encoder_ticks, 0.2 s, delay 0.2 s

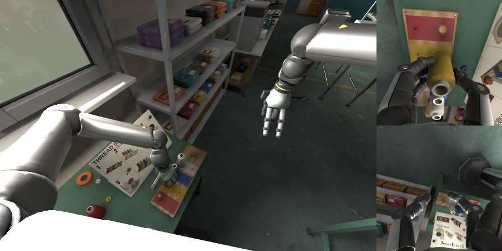R joints 120 32 -123 86 -74 25 -40, 607 -249 1221, 3 0 -100, -100 0 -3, 34, tips 0 -27 145, 23 103 129, 0 25 147, -23 102 130. L joints 74 38 -111 113 -65 -23 52, 381 165 923, 0 0 -100, 35 94 0, 41, tips 0 32 145, 23 -16 147, 0 -26 146, -23 -13 147. Torso joints 923. Base. Camera 134 13 1647, 65 11 -75, 16 -99 0
3410,2409,645,3023,1203,2328,1597,34,0,-27,145,23,103,129,0,25,147,-23,102,130,2892,2477,782,3337,1303,1782,2645,41,0,32,145,23,-16,147,0,-26,146,-23,-13,147,923,0,0,2048

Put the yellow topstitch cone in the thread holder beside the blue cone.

3410,2409,645,3023,1203,2328,1597,34,0,-27,145,23,103,128,0,25,147,-23,103,129,2878,2473,778,3323,1316,1774,2632,26,0,17,141,23,-7,144,0,-18,144,-23,-7,144,923,0,0,2048
